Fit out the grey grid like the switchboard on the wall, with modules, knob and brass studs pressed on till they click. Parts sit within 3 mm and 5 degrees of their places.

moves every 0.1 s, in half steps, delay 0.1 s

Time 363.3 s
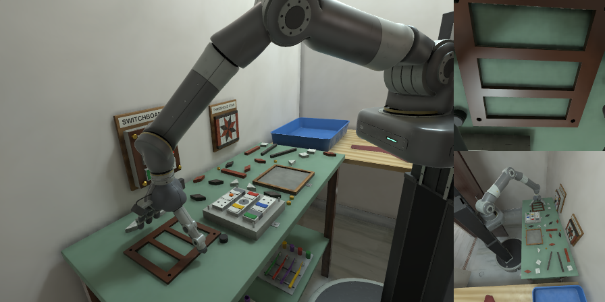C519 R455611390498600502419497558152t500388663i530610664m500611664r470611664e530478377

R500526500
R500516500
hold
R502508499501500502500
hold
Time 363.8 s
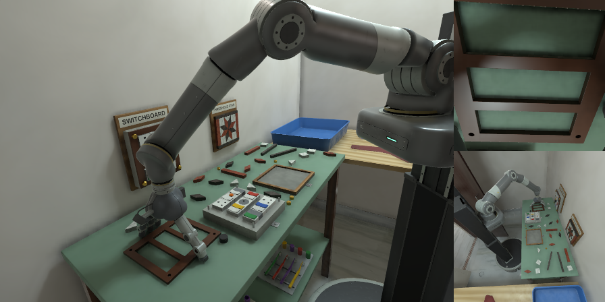C519 R454615390499600501419499558152t500386661i530610664m500611664r470611664e529481378

hold
Rt500510507i500492506m500492506r500492506
Rt500513510i500488509m500488509r500488509
Ri500488509m500488509r500488509
Rt500515510i500488508m500488508r500487508
Rt500508505i500496502m500496502r500496502
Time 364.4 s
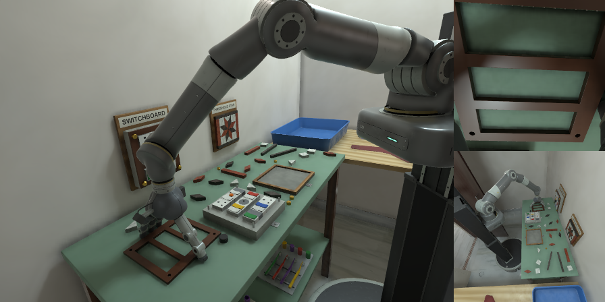C519 R454614390498600501419498558152t500390665i530604671m500604670r470604670e529480378

Rt500513507i500494502m500494502r500494502
Rt500519509i500492503m500492503r500492503
Rt500520510i500491504m500491504r500491504
Rt500520510i500491504m500491504r500491504
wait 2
R503512501
R503506501
R503492501
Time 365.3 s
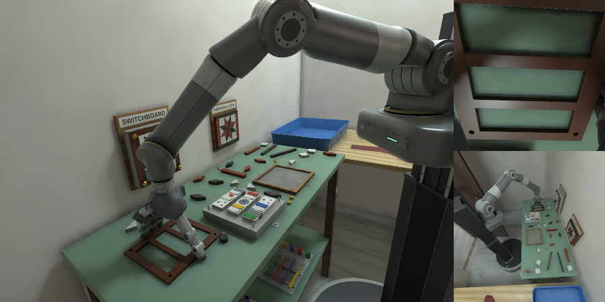C519 R454613390498600501419498558152t500393667i530601671m500601671r470601671e530480378

R503476501
R500454500
R502440499
R506428504500496500500
R513422509500488500500
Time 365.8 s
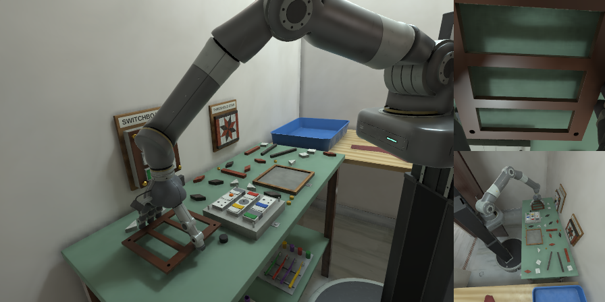C519 R455601390498600501418497557152t500393667i530601671m500601671r470601671e533470378

R530430521500474500500
R548448530501460497500
R560466535501452497500
R561482539501450497500
R563494538501450497500
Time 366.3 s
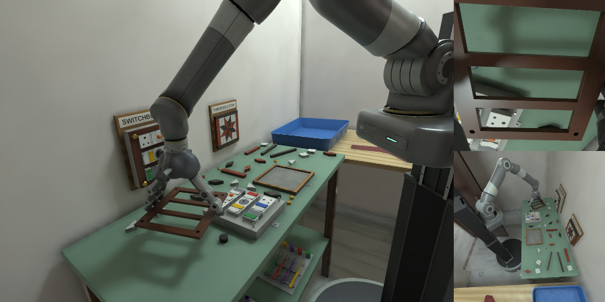C519 R468588398497600501403497523152t500393667i530601671m500601671r470601671e542452385

R563498538499450498500
R563500538499448498500
R563498538501450497500
R563500538501450497500
R563500538499450498500
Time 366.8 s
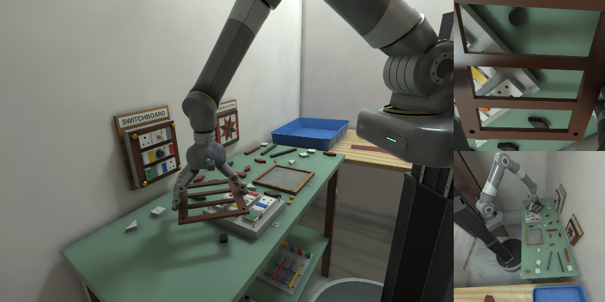C519 R486588408498600500404498472152t500393667i530601671m500601671r470601671e548441398

R563500538499450498500
R561500539501450497500
R560502535501452497500
R553504532499458498500
R545508527499464498500t500517508i500491504m500491504r500491504
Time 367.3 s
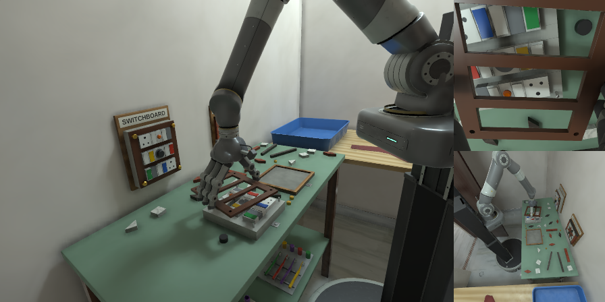C519 R502589418499600499427498432152t500393667i530601671m500601671r470601671e555435411

R537516522500470500500
R524524513500482500500
R512526507499494498500
R504522503
R500514500500500500500
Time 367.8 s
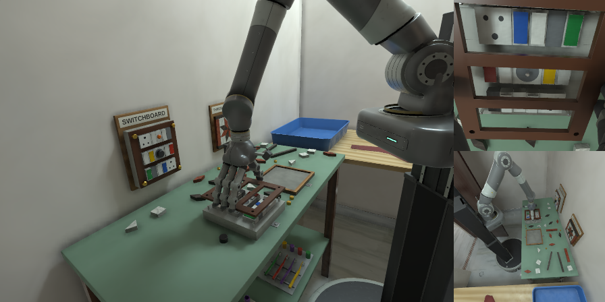C519 R508595422499600498438498421152t500393667i530601671m500601671r470601671e553438416

R500506500
hold
hold
hold
R500508500
R500518500
